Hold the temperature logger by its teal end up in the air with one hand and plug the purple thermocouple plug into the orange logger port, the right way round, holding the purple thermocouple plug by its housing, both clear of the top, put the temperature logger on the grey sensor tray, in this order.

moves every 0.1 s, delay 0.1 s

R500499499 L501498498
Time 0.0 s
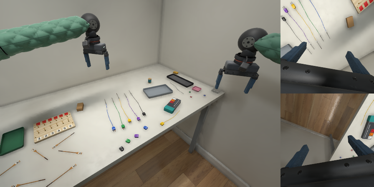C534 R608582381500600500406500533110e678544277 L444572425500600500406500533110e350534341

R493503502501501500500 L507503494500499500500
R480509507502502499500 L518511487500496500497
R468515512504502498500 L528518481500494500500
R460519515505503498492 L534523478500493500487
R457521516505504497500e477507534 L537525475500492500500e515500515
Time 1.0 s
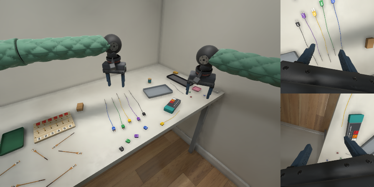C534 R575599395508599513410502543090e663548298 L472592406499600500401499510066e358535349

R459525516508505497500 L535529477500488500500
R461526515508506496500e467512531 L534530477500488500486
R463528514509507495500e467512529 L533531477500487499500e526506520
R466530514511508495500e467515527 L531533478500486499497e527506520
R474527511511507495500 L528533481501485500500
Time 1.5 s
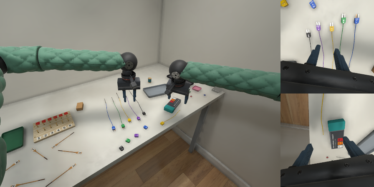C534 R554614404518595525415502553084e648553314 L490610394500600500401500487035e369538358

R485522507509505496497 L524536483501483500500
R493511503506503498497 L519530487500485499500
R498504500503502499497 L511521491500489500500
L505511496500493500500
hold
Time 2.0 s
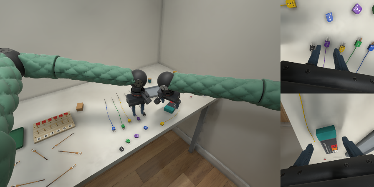C534 R547623407525590534420500560081e639557320 L500626388499600500407499463036e379543365

L500499499
hold
hold
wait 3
R501497498 L501497498
hold
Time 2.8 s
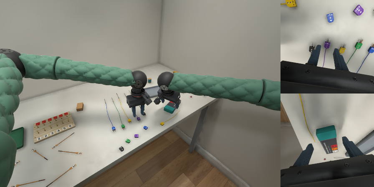C534 R548623407525590534420500560081e639558320 L500627388500600500408500461036e379544366

hold
hold
R500506499500500500495 L500504500500500500495
R499514499500500500491 L500510502500500500491e506505504
R499519499 L500515501e505506504
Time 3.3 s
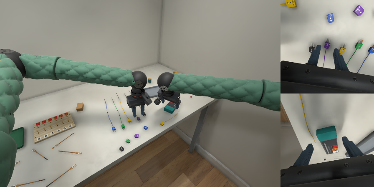C534 R548625407525591534420500560081e640558320 L500628388500600500408500461036e379544366

R500518499 L501514500
R500514499 L501511498
R500509499 L501506498
L500501499501500500500
L500499499
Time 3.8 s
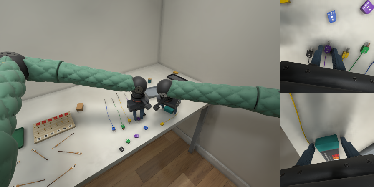C534 R547633407525591534420500560072e639563320 L500635389500600500408500461027e380547366

hold
R501498499500500500460 L501499499500500500473
R501499499500500500460
R500499499500500500460
R500499498500500500490
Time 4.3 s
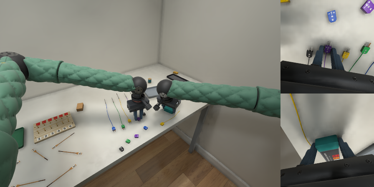C534 R547633407525591534420500560057e639563320 L500635389500600500408500461015e380547367

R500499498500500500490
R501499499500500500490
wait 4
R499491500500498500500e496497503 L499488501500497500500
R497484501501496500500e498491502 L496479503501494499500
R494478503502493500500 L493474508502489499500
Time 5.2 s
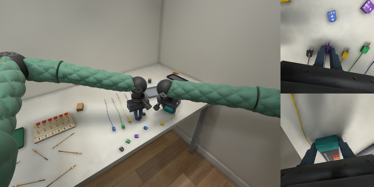C534 R547632407525591534419500559057e639562320 L500633389500600500408500460015e380546366

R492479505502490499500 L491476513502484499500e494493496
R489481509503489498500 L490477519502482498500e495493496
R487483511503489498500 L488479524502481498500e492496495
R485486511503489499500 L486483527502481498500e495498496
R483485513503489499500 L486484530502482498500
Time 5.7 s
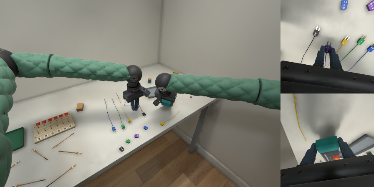C534 R542623411520589541410500544057e637556322 L495621398503600504423504436015e374543362

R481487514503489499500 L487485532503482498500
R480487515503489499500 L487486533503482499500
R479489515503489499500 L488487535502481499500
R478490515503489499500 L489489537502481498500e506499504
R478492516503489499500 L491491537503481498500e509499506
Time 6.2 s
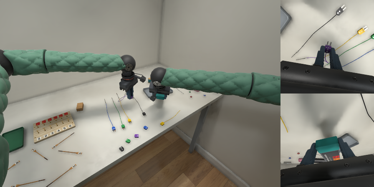C534 R532616419513587549403500525057e631553325 L488614416504600508450509414015e371541360

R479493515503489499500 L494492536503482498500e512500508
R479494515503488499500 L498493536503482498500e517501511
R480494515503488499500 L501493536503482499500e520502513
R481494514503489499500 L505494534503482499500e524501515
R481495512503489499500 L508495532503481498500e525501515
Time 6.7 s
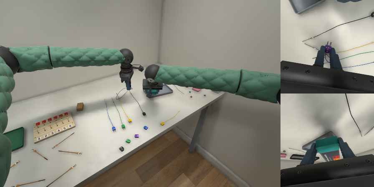C534 R520614428504584554400502503057e624553329 L485611436503599513482514403015e376540363

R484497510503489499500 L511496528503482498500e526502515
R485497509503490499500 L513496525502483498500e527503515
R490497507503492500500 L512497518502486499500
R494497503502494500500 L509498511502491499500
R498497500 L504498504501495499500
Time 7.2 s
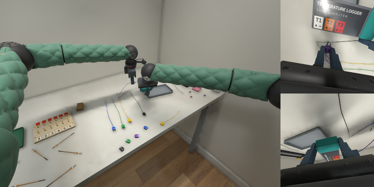C534 R512613434495582557401504485057e619553331 L490610451501598517514517402015e386539368

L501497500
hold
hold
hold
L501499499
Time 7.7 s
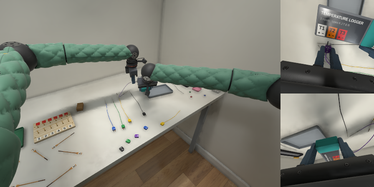C534 R511613434493581558402504482057e619553332 L491610452502598518519518403015e387539369

hold
hold
hold
hold
hold
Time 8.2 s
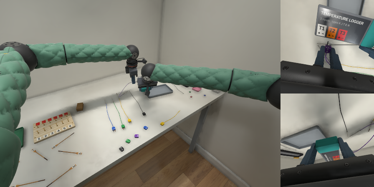C534 R511613434493581558402504482057e619553332 L491610452501598518519518403015e387539369

hold
hold
hold
hold
hold
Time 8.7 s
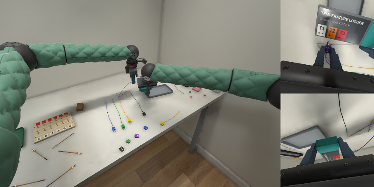C534 R511613434493581558402504482057e619553332 L491610452501598518519518403015e387539369

hold
hold
hold
hold
hold
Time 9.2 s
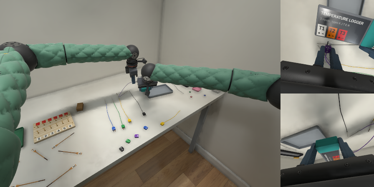C534 R511613434493581558402504482057e619553332 L491610452501598518518518403015e387539369

hold
hold
hold
hold
hold
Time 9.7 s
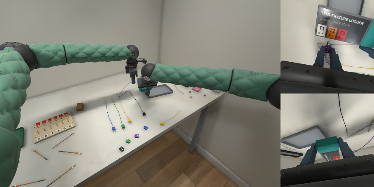C534 R511613434493581558402504482057e619553332 L491610452501598518518518403015e387539369

hold
hold
hold
hold
hold
